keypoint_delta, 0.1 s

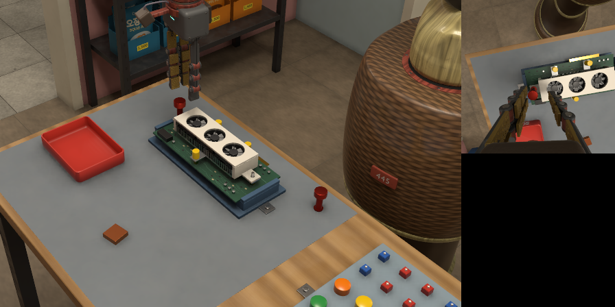R -65 743 1096, 0 100 0, 53 0 -85, 42. Camera 885, 2 64 77, 100 -3 0

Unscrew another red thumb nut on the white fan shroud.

R489510509511500507484501494
